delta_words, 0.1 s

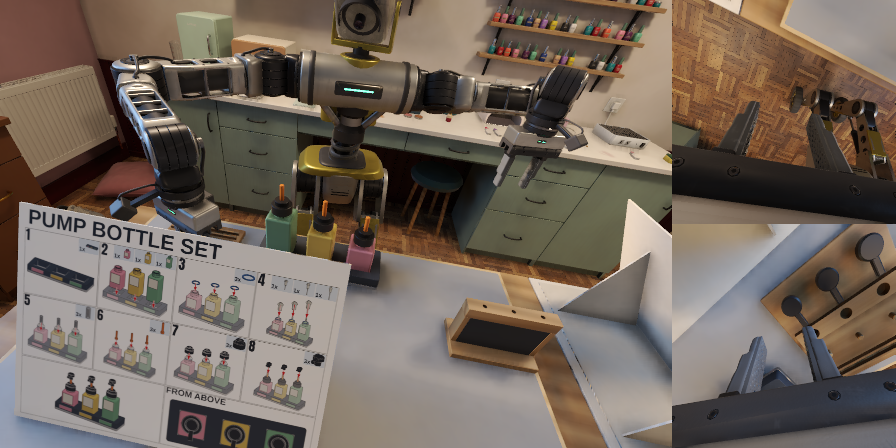R -214 417 410, 0 100 0, -83 0 55, 40. L 443 310 610, 0 100 0, -100 0 -4, 52. Base. Camera 533, 7 62 78, 99 -11 0

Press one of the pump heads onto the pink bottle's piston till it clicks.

R left 17 down 22 near 4 ccw 21 L right 0 B500500500
